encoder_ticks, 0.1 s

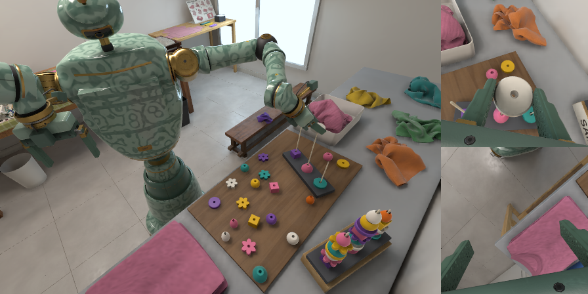R joints 126 32 -97 110 -98 110 -139, 398 -106 370, 0 0 -100, 0 100 0, 110. L joints 43 95 -44 113 83 -115 -36, 368 640 263, 8 73 -68, 99 -10 0, 47. Torso joints 347. Base. Camera 867 227 733, -72 10 -68, 22 97 -9
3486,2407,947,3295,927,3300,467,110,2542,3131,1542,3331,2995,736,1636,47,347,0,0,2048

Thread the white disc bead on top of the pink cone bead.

3486,2407,947,3295,927,3300,467,110,2536,3132,1535,3324,2977,760,1628,35,347,0,0,2048
